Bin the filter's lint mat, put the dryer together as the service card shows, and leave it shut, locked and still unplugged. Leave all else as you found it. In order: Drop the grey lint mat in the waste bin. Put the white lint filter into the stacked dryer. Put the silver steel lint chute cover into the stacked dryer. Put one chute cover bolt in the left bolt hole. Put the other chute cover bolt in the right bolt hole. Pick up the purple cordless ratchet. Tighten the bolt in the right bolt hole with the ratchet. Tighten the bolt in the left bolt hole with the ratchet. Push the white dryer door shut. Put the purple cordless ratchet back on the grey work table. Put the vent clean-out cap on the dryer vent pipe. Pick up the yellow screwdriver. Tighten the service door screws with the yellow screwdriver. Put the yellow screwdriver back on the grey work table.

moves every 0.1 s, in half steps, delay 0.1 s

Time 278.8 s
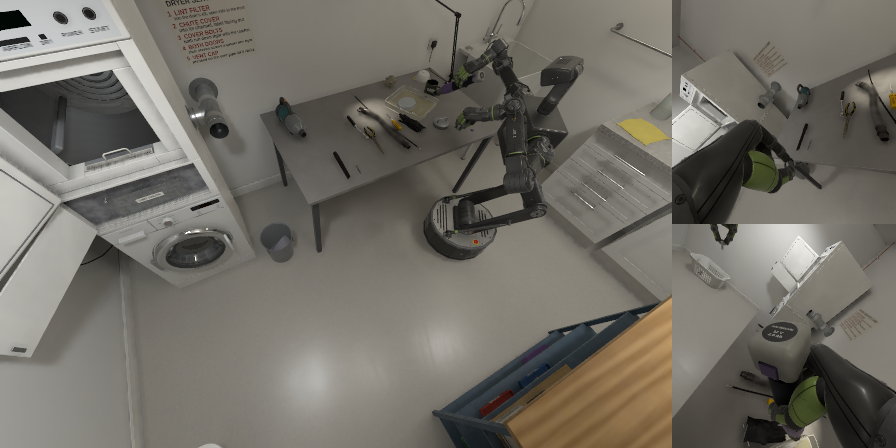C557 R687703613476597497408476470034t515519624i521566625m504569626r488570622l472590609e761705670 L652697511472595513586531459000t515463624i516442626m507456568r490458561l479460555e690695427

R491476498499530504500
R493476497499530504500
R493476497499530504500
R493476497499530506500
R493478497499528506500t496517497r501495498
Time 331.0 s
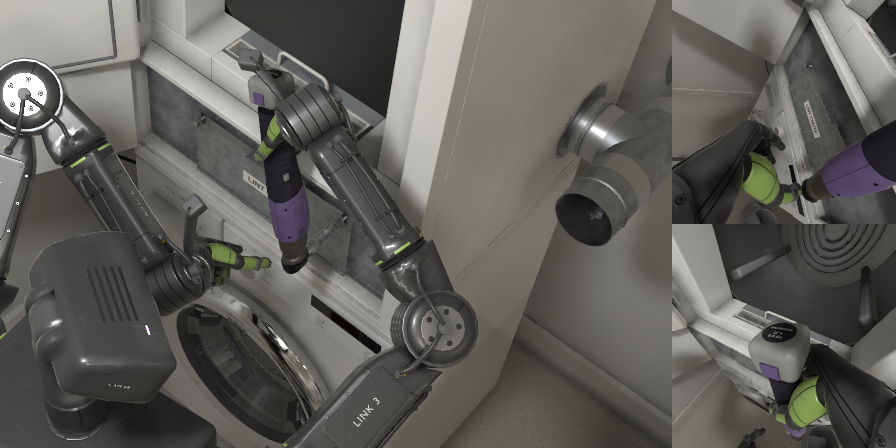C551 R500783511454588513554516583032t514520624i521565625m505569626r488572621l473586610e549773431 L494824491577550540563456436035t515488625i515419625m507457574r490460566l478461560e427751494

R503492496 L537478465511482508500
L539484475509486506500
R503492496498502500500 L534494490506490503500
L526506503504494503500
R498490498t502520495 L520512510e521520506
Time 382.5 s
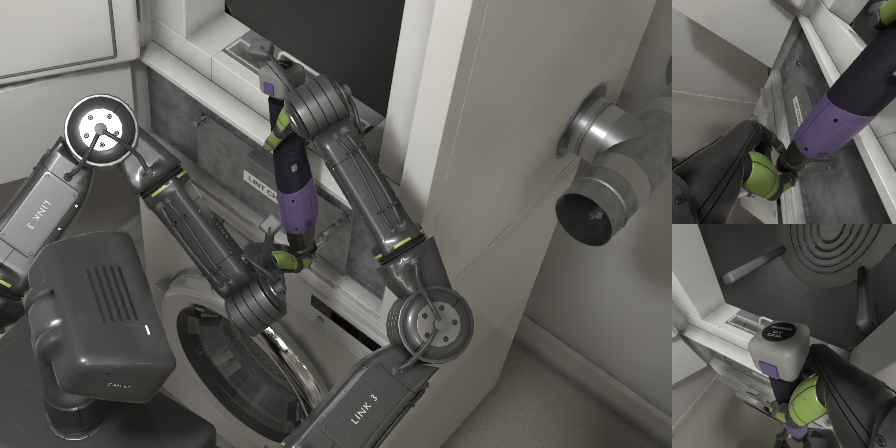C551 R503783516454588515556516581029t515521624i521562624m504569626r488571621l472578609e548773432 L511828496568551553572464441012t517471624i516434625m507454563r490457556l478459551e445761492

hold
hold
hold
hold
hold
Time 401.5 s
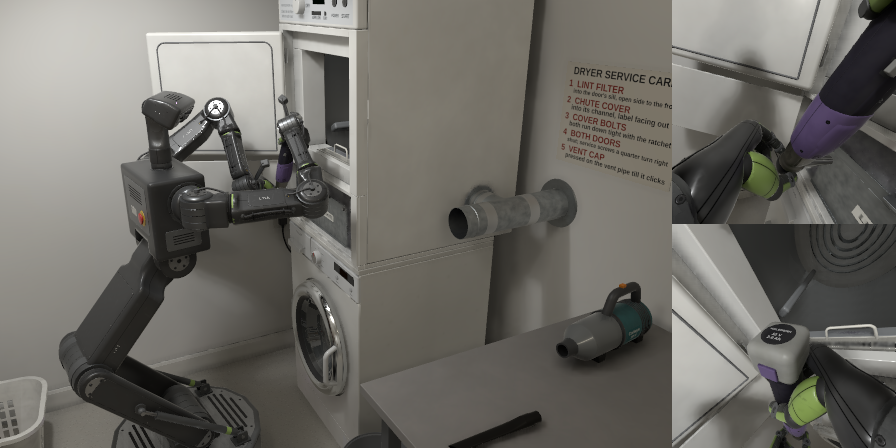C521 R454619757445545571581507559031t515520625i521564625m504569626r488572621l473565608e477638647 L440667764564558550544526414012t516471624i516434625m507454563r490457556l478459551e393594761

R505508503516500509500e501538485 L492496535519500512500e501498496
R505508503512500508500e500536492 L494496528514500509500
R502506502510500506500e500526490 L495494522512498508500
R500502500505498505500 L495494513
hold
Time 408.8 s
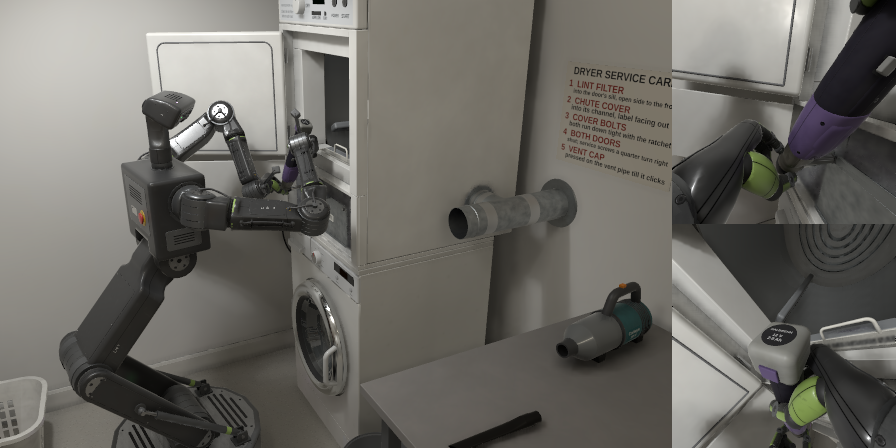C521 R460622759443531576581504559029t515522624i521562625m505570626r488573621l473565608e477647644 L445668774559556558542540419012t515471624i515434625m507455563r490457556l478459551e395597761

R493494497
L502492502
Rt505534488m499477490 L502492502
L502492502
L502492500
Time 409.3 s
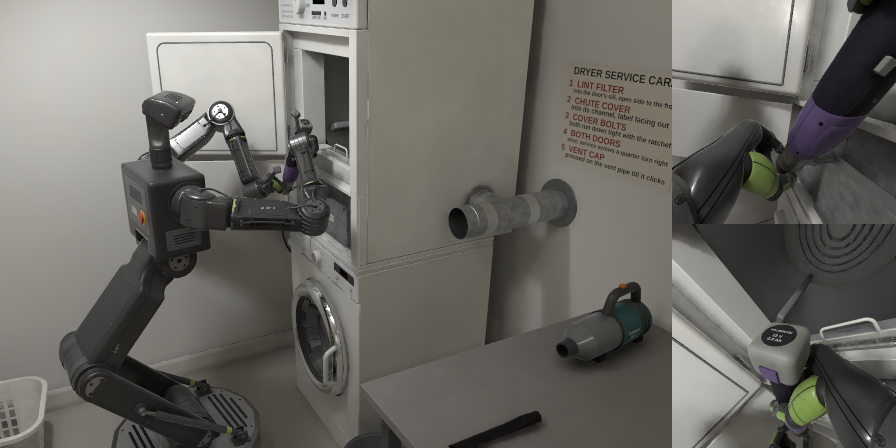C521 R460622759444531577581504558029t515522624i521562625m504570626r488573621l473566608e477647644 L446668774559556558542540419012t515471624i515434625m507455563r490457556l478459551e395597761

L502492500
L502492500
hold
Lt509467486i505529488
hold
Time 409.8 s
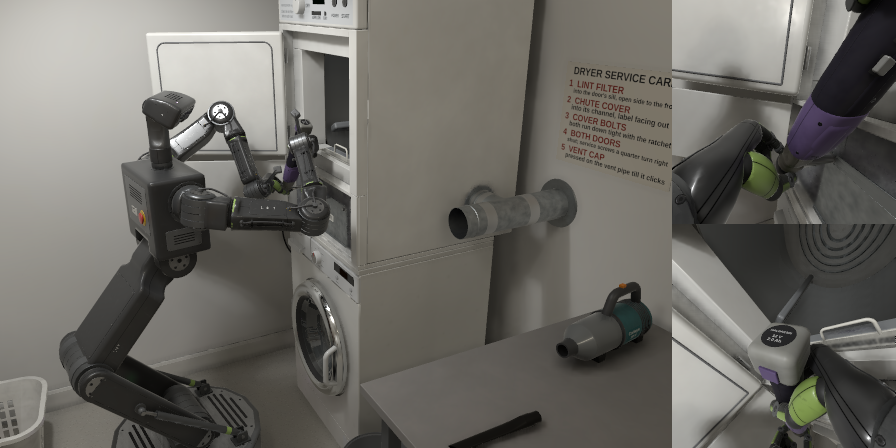C521 R460622759444531577581503558029t514522624i521562625m503570626r487573621l472566609e477647644 L446668774559556558542540419012t515471624i515434625m507455563r490457556l478459551e396597761

hold
L502490500
hold
R493494495 L504490499
R495494497
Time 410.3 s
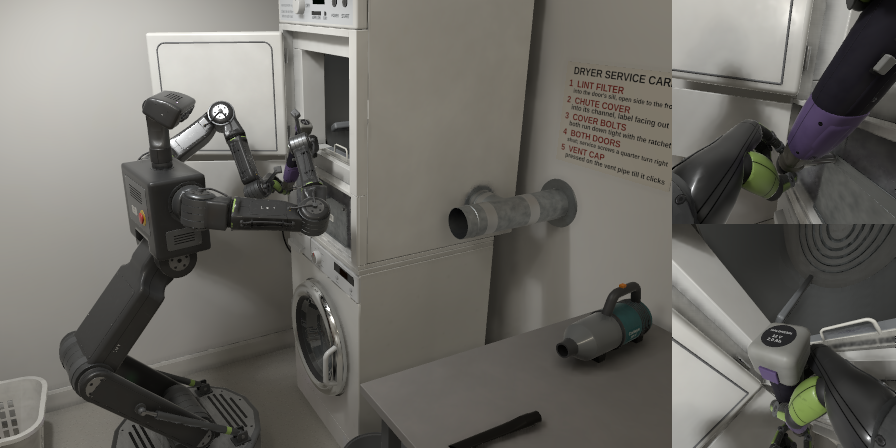C521 R460622760444531577581503558029t515523624i521562625m503571626r487573621l472566609e477647644 L446668775559556558542540419012t516471624i517434625m507455563r490457556l478459551e395597761

R499496496
R501498494 L506492499
R501500494
hold
hold
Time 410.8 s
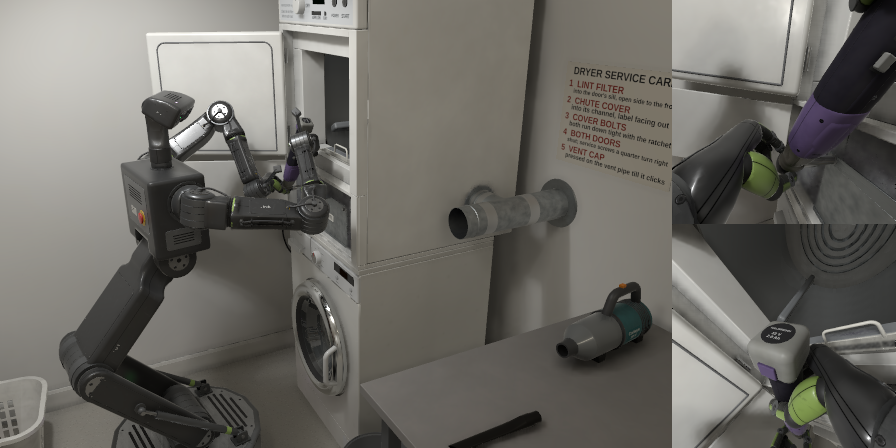C521 R461621761443531576581503559029t516523624i521563625m503571626r487573621l472566608e477647645 L446668775559556558542540418012t516471624i517434625m507455563r490457556l478459551e395597761

hold
Rt502532488r501492498 L508494500
hold
L506494499
Lt509467486
L506494501
hold
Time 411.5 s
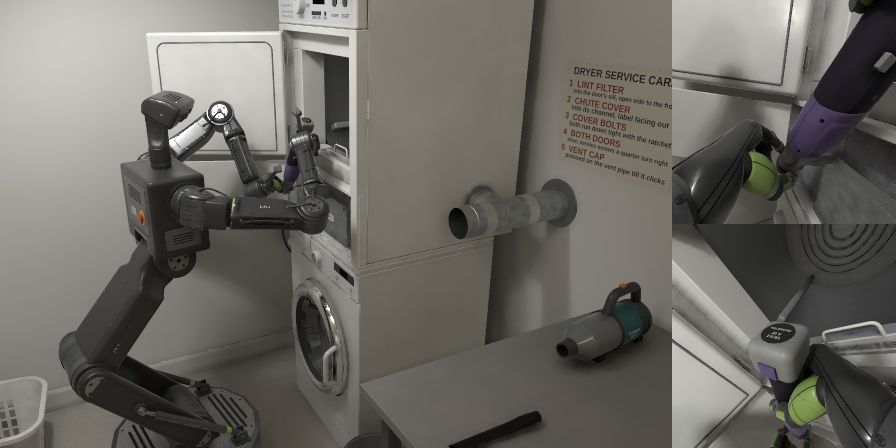C521 R461621761443531576581503559029t516523624i521563625m503571626r488573621l472566608e477647645 L446668774559556558542540418012t516471624i517434625m507455563r490457556l478459551e395597761

R500500492t501528490i500496499m501480491r500493499
R507500496t500525493i500497500m501481493r500494499
R512502499t500522494i500498500m501482494
R511502495t500521494m501483494
Rt499520495
Rm501484494r501495499
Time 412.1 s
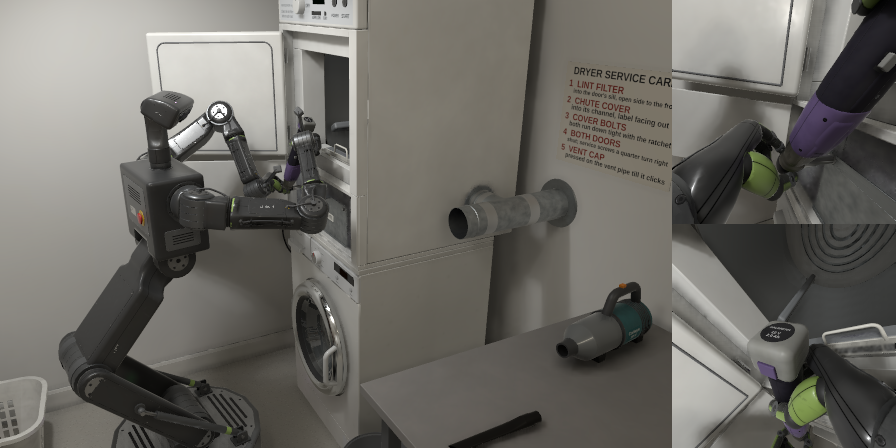C521 R462621761442531575580504560030t516522624i521564626m504570626r487572621l472566608e477646646 L446668774559556558542540418012t517471624i517434625m507455563r490457556l478459551e396597761

Rt499519495i500497499m501483494
hold
Rt499519495r500496499
hold
Rt499519496i500498500
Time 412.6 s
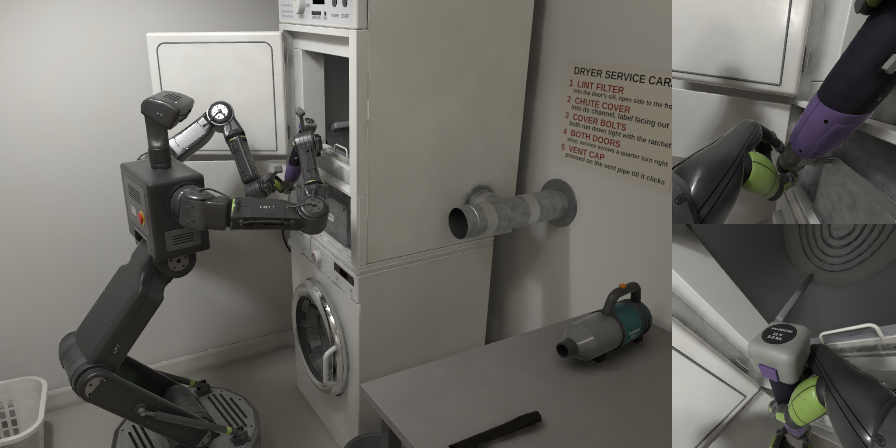C521 R463622761442531576580505559031t515521624i521564625m504569626r488572621l472566608e477647645 L447668774559556558542541419012t517471624i517434625m507455563r490457556l478459551e396597761

R496498501 L503494503
L505494503
Rm500485494
hold
R496498499
R493498497 L500494500
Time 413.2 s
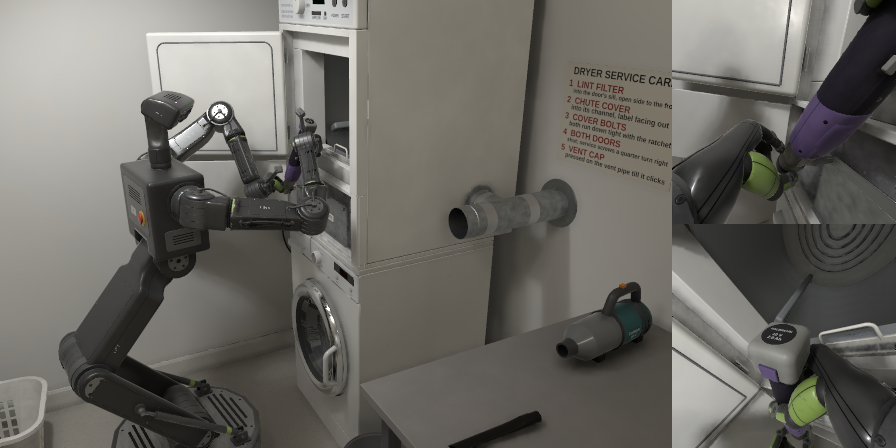C521 R463622761443530576581505559031t515521624i521564625m504569626r488572621l472566608e477647645 L447668774559556558542541419012t517471624i517434625m507454563r490457556l478459551e396597761

R491498496 L495494497
R488498494 L493494495
R487498495 L488494494
R487498495 L486492493
R487498495 L488492494
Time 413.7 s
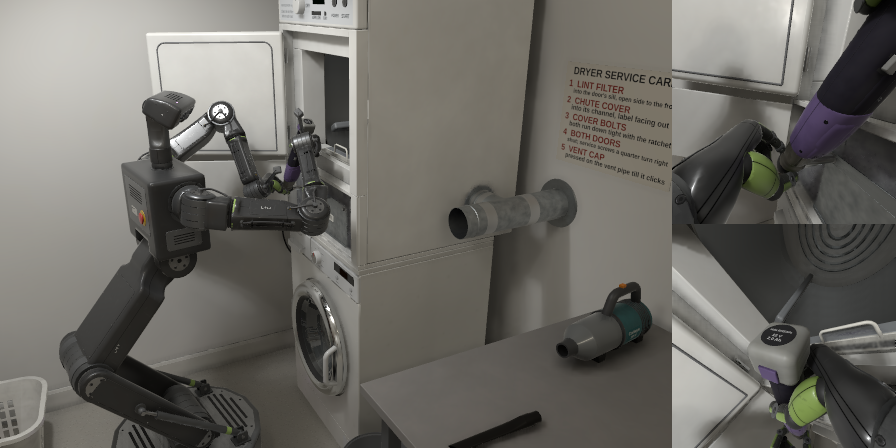C521 R462622760443531576581504559031t515520624i521564625m504569626r488572621l472566608e477647645 L445668774559556558542541419012t517472624i517434625m507455563r490457556l478459551e396597761

hold
hold
L498494498
hold
R489498496 L491494496t508470488i502525490
R475498489e501494496 L477494489t508474490i501522492
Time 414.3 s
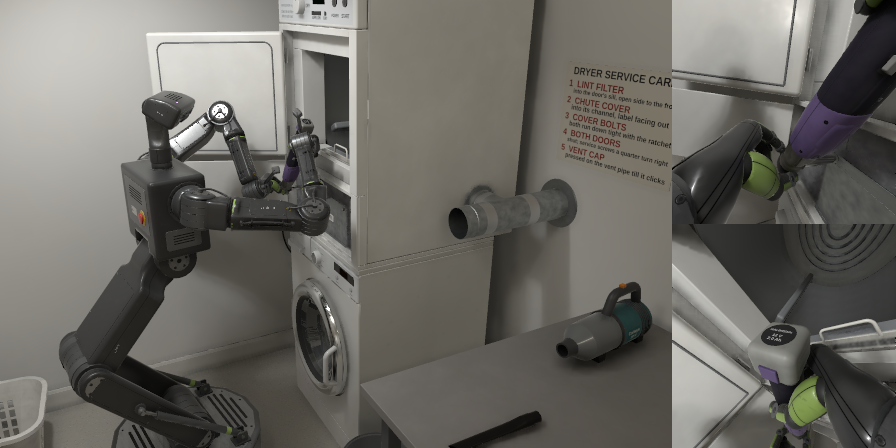C521 R461622759443531576581505559031t515520624i521564625m504569626r488572621l472566608e477647644 L445668773559556558542541419012t517472624i517434625m507454563r490457556l478459551e395597761

R465498483e502494489 L465494483t508476491i501520493
R461496482e502496489 L461494482t509477492i502517495
R466496485e501496496 L468494485t509478493i502516495
R482498492e501498496 L482496492i502515495
R493498497e500498502 Lt509479493
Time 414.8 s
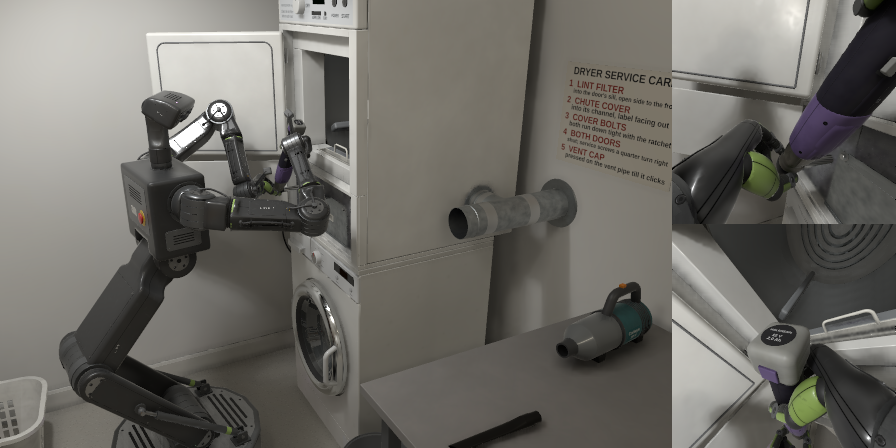C521 R453622756442531576580505559031t515520624i521564625m504569626r488572621l472566608e477647642 L438668769559556558541541419013t516473624i515434625m507455563r490457556l478459551e395596760

Re500498502 Li502514496
hold
L496494499t505487497i501508498
Lt501498500i500502500
Lt500502500i500498500
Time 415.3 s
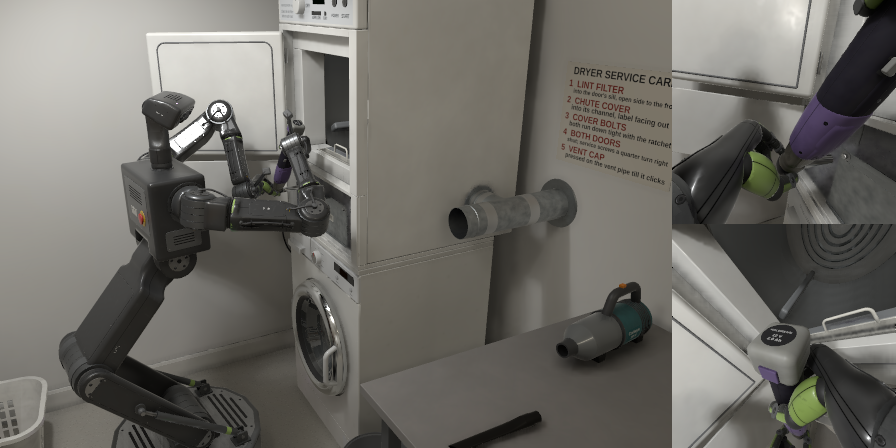C521 R453622756442531576580505559031t515520624i521564625m504569626r488572621l472566608e477647642 L437668769559556558542541419014t516473625i515434625m507455563r490457556l478459551e395596760

Lt501503500i500496500
Lt501508499i500491500m500500502r500501501l500501501
Lt501516499i500483501m500501505r500502504l500501504
Rt501520495m501484494 Lt501516499m500501506r500501503l500501503
Lt501513498m500500506r500501507l501501506
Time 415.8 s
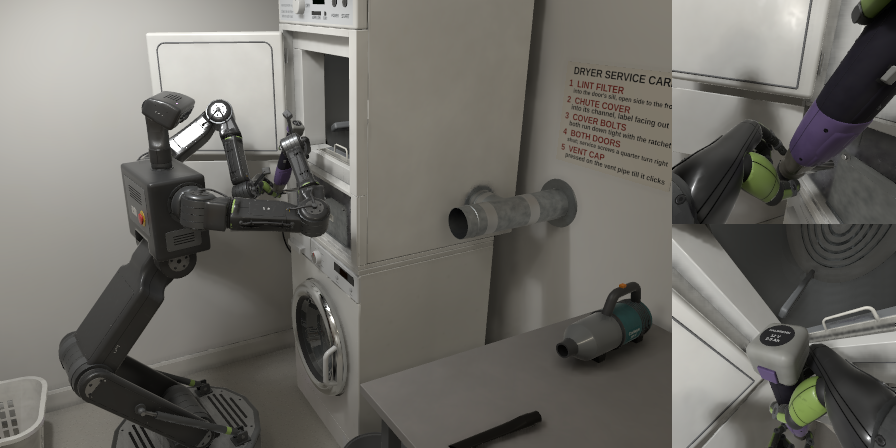C521 R453622756442531575580505559031t513520624i521564625m503569626r487572621l472566608e477647642 L438667769559556558542540419035t515488624i515422625m507455566r490459559l478460553e395596760

Rt504520495i499497499 Lt500506499m499500506l501501504
Lt500501500m499501505l501501504
Lt500498501m500501504r500500502
Lt500496501r500500502
Rt505518496i500499500m500488495r501495499 L490494494t500494501m500500501l500500501
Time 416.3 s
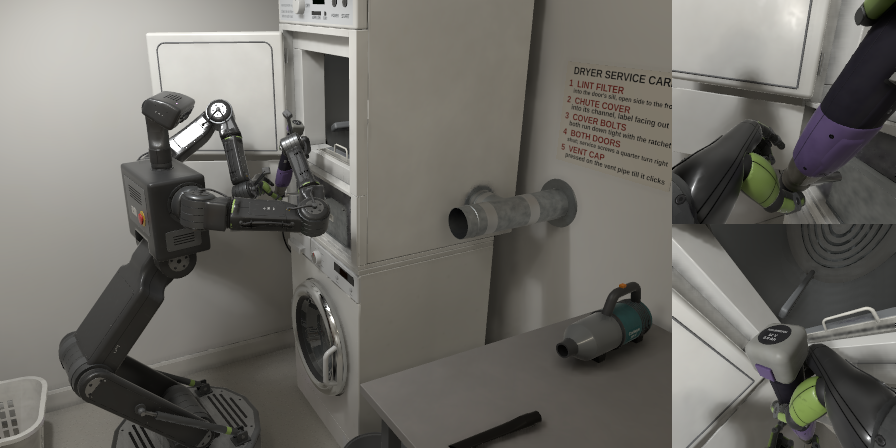C521 R453622756442531575580505559027t512522624i520562625m504566625r487572621l472566609e477647642 L437668769559556558542540419047t516498624i515416626m506456574r490459565l479461559e395596760

L477480481t499494500
L464468469t499493500
L459462464t500493500
R496494484495500497500 L460462462t501494500
R497492453487502489500t501514497i500497499r501495499l502498500 L461464464t500498500
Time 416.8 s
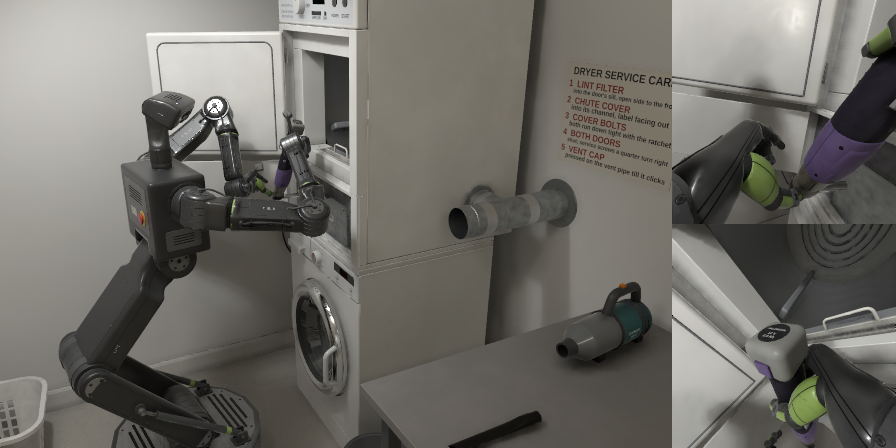C521 R453622756442532575580505559019t516528623i520563625m504559623r487570621l470568609e477646642 L430661763559556558542540419039t515490624i515416626m506456574r490459566l478461560e392591758

R499488422483506479500t500511497i500494498m500496499r500500501l507494499 L469472470t500501500e491476478
R496488402478508476500i500495499m500501503r500501501l507494499 L481484482
R501488397473508473500r500501501l504496499
R504490403471506472500t501508499m500501502r500499500l501497500
R510492408471506472500m500499500e487456433
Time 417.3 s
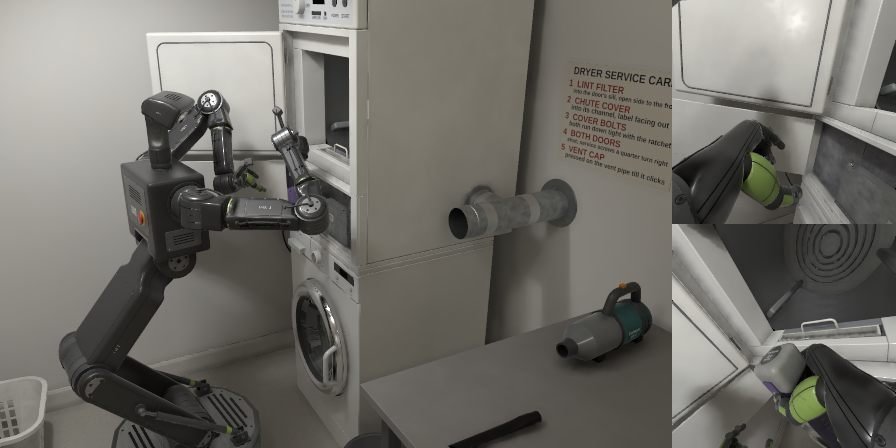C521 R454622733455554571584499554008t516534621i520559624m504556624r488568621l473569609e476637624 L425656757559556558542541419039t515490624i515416626m506456574r490459566l478461560e391587755

R515496412471506472500e484462438
R520498417471506472500r500499500e483470444
R524498418471508472500
R527496420471508472500
R525498422469506472500
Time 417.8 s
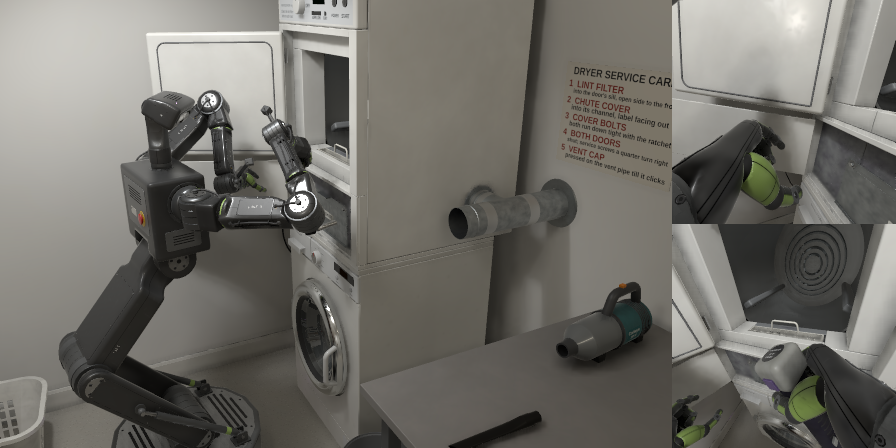C521 R460623709476577559587490549009t517533622i520560624m504554623r488566621l473570609e471630607 L426656758559556558542540419039t515490624i515416626m506456574r490459566l478461560e390587755

R525500422469506472500
R525500422470508470500t497509497r500499500
R525498422470508470500
R525498422469508472500
R524500425469508472500t494510497i501497500r500499500
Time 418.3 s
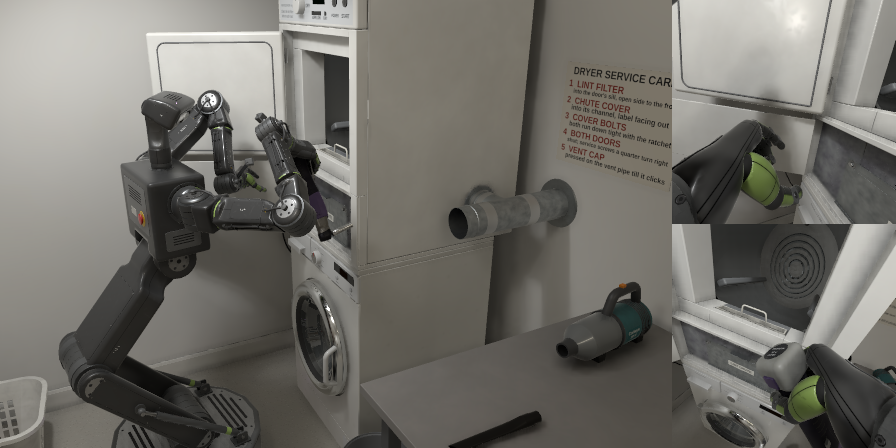C521 R469626688500592540586479546010t519532623i520560624m504554623r488565621l474570609e465629595 L426656758559556558542540419039t515490624i515416626m506456574r490459566l478461560e390587755

R524500425469508472500
R522500427471506472500
R520500434473506473500t492510497r500499500
R515500447477506481500
R504496474485502489500
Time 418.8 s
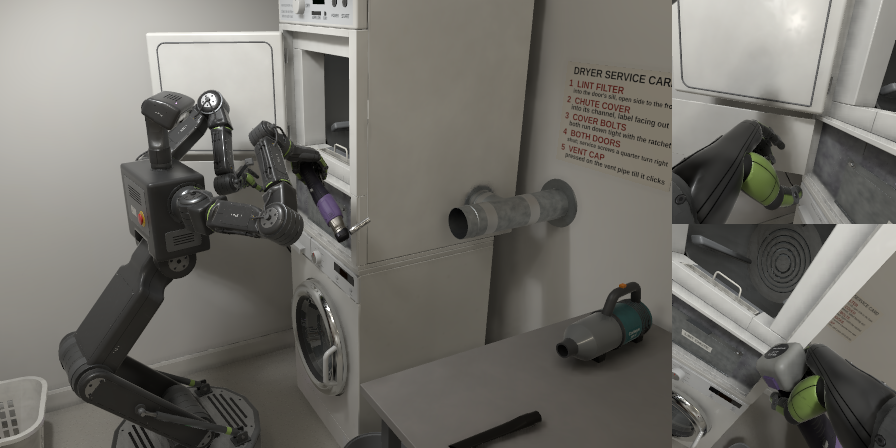C521 R477628667524595519584470546012t519531623i521561625m504554623r488564621l474569609e457631585 L426656757559556558542540419039t515490624i515416626m506456574r490459566l478461560e390587755

hold
Rt490512497i500495499r500499500l501496499
R496492501493500497500
hold
hold
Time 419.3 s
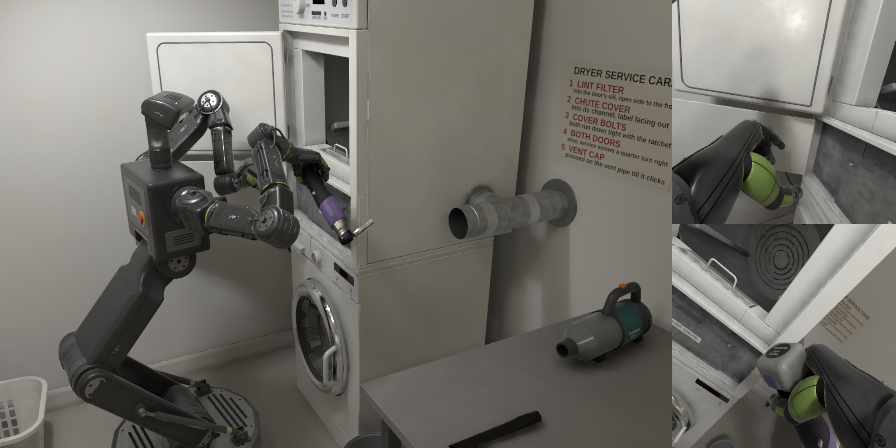C521 R478628666526595515583469547014t519529624i521561625m504555623r488563621l474568609e457631584 L426657758559556558542540419039t515490624i515416626m506456574r490459566l478461560e390587755

R496494501493500497500
hold
R494492501 B499499500
B499498500
B498497500
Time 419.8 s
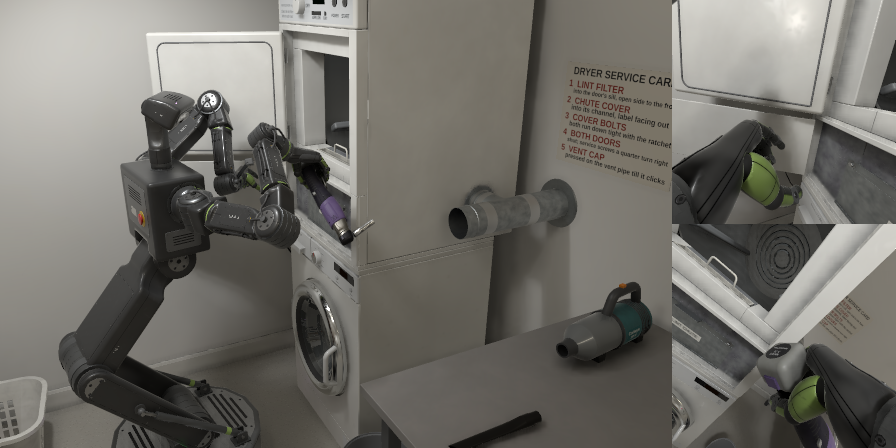C521 R478628665526595515583470547014t518528624i521561625m504555624r488563621l474568609e458631584 L426657757559556558542540419039t515490624i515416626m506456574r490459566l478461560e390587755

B497496500
Rt490514496i500496499m500498499r500499500l500496500 B497494500
B496493500
B495493501
B495493501
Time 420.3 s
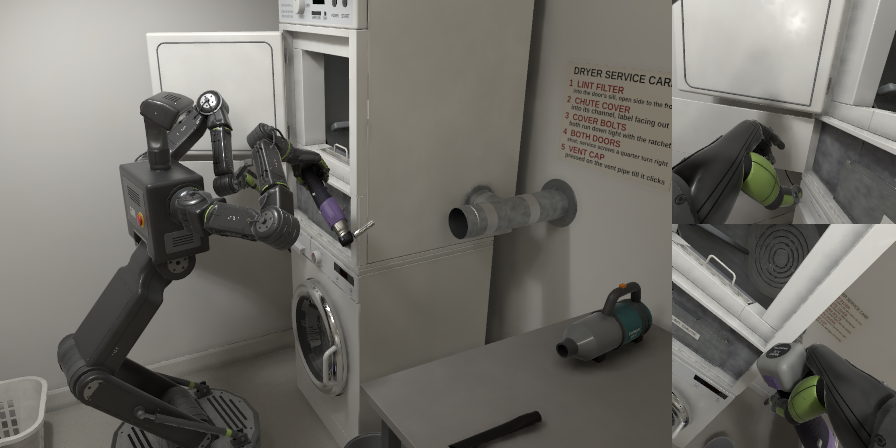C521 R478628662526595515583470547014t518528624i521560625m504555623r488563621l473568609e458631581 L426656754559556558542540419039t515490624i515416626m506456574r490459566l478461560e390587751

R494492501r500498499l500495499 B495492500
B495491500
B495491500
B495491500
B494491500
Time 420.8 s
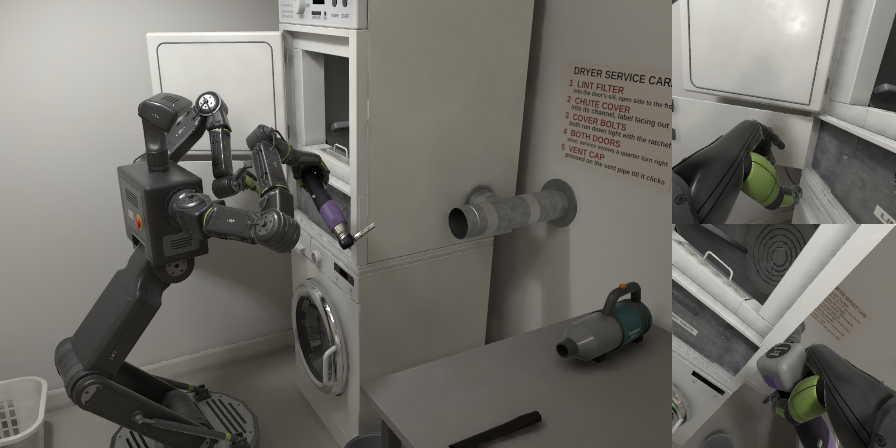C521 R478628657526595515583470547014t518528624i521560625m504554623r488563621l473567609e458631576 L426656749559556558542540419039t515490624i515416626m506456574r490459566l478461560e391587746

B494492501
B495492501
B496493500
B496493500
B497494500
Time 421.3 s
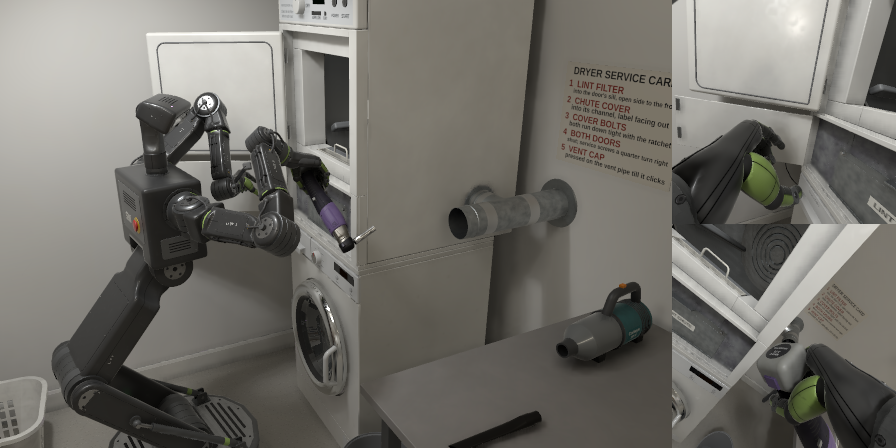C521 R478628652526595515583470547014t518528624i521560625m504554623r488563621l473567609e458631571 L426656744559556558542540419039t515490624i515416626m506456574r490459566l478461560e391587741

B497495500
B498497500
B498498500
hold
B499499500
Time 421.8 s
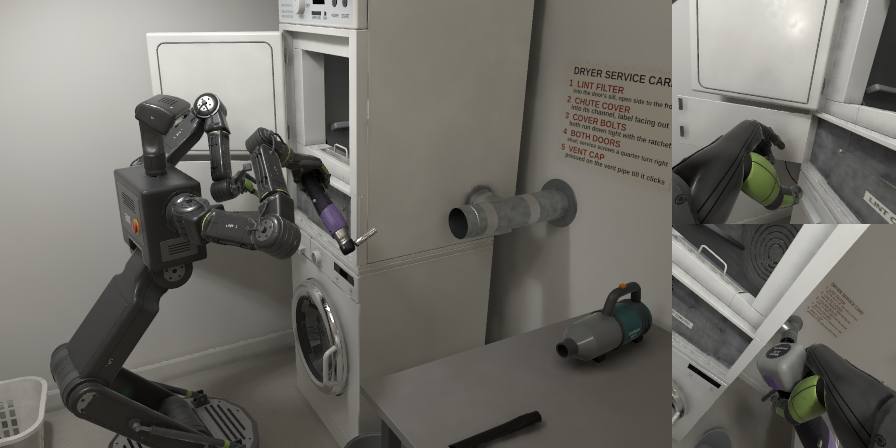C521 R478628649526595515583470547014t518528624i521560625m504554623r488563621l473567609e459631569 L426656741559556558542540419039t515490624i515416626m506456574r490459566l478461560e391587739

B499498500
B499497500
B498496500
B497495500
B496493501
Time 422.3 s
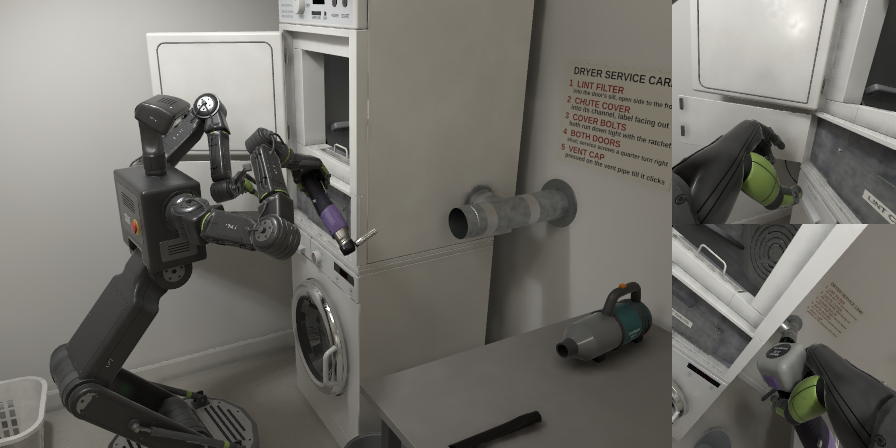C521 R479628648526595515583470547014t518528624i521560625m504554623r488563621l473567609e459631567 L426657740559556558542540419039t515490624i515416626m506456574r490459566l478461560e391587737

B495492501
B495492500
B495492500
B494491500
B494491500
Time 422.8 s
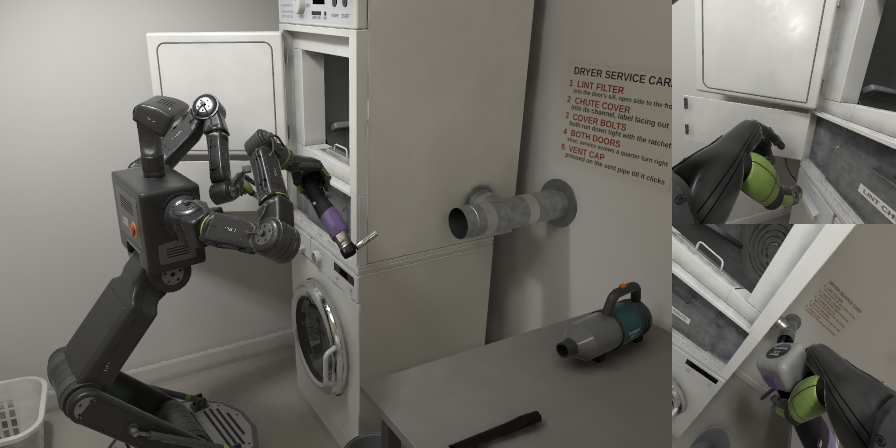C521 R479628643526595515583470547014t518528624i521560625m504554623r488563621l473567609e459631562 L426656735559556558542540419039t515490624i515416626m506456574r490459566l478461560e391587732

B495492500
B496493501
B496494501
B496494500
B497495500
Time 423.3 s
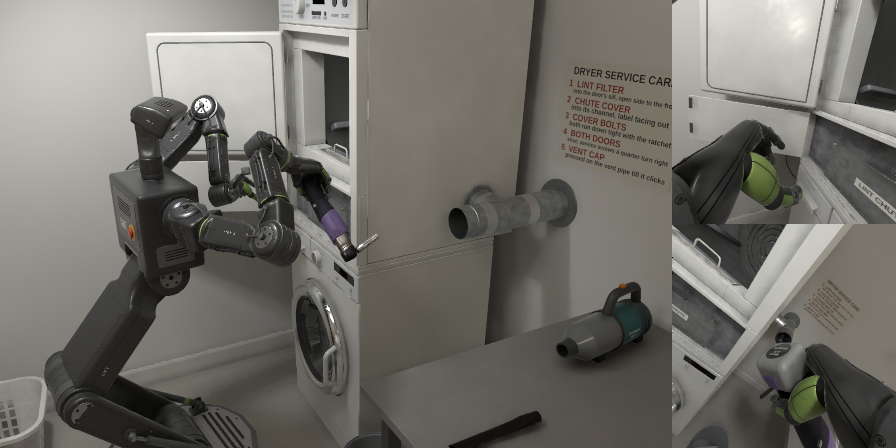C521 R479628638526595515583470547014t518528624i521560625m504554623r488563621l473567609e459631557 L426656730559556558542540419039t515490624i515416626m506456574r490459566l478461560e391587727

B498497500
hold
hold
B499499500
B497499500
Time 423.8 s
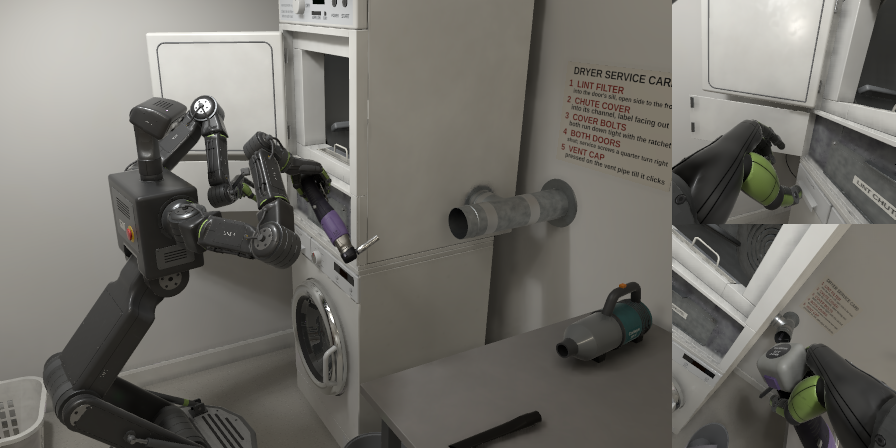C521 R479628637526595515583470547014t518528624i521560625m504554623r488563621l473567609e459631556 L426656729559556558542540419039t515490624i515416626m506456574r490459566l478461560e391587726

B496499500
B494499500
B493498500
B492498500
B491497500
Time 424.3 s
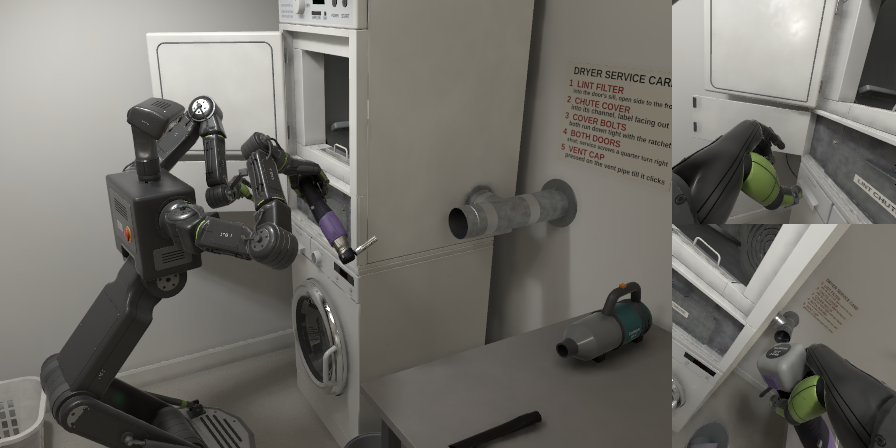C521 R477628634526595515583470547014t518528624i521560625m504554623r488563621l473567609e457631553 L424656726559556558542540419039t515490624i515416626m506456574r490459566l478461560e389587723

B491497500
B491497500
B490498500
B490498500
B490497500
